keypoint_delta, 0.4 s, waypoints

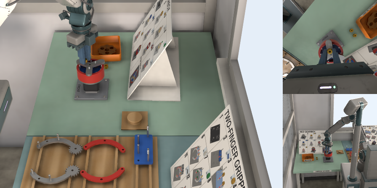R -202 974 1363, 1 100 0, 57 0 82, 17. Base. Camera 1104, 0 64 77, 100 0 0

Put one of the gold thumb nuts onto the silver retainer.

R499500500491501529508500473 B500500500
